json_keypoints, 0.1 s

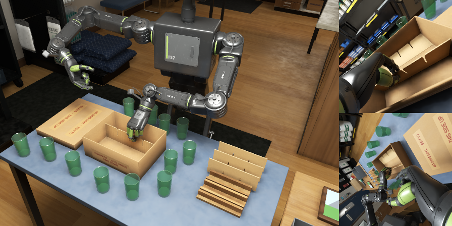R 370 -341 297, 0 100 0, 33 0 -94, 43, tips 15 7 125, 15 87 125, 6 44 75, -10 40 66, -22 39 59. L 430 -113 75, 8 -2 -100, -98 20 -8, 2, tips 14 -37 124, 23 -54 125, 6 -54 125, -10 -43 56, -22 -42 51. Base. Camera 1361 344 981, -77 -24 -60, -32 95 3
{"right": {"points": [369.5, -460.6, 297.7, 359.2, -340.5, 327.1, 380.3, -340.7, 267.7], "thumb": [15.0, 7.1, 124.7], "index": [14.9, 86.5, 125.3], "middle": [6.0, 43.7, 74.8], "ring": [-9.8, 40.0, 65.7], "little": [-21.6, 39.3, 59.3]}, "left": {"points": [420.7, -109.9, 194.5, 419.2, -110.4, 74.0, 441.2, -114.8, 75.9], "thumb": [14.5, -36.8, 123.8], "index": [23.4, -54.3, 124.8], "middle": [5.8, -54.4, 124.7], "ring": [-10.1, -43.0, 55.7], "little": [-22.0, -41.8, 51.0]}, "base": [0.0, 0.0, 0.000]}

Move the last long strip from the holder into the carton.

{"right": {"points": [369.5, -460.7, 297.7, 359.3, -340.6, 326.8, 380.2, -340.8, 267.9], "thumb": [15.0, 7.0, 124.7], "index": [14.9, 86.3, 124.6], "middle": [6.0, 43.9, 75.0], "ring": [-9.9, 39.9, 66.2], "little": [-21.4, 39.3, 59.3]}, "left": {"points": [420.6, -109.9, 195.2, 419.3, -110.4, 74.7, 440.9, -114.8, 76.5], "thumb": [14.5, -37.4, 123.6], "index": [23.4, -53.8, 124.9], "middle": [5.7, -53.8, 124.6], "ring": [-10.2, -43.3, 55.6], "little": [-21.6, -41.8, 50.9]}, "base": [0.0, 0.1, 0.000]}
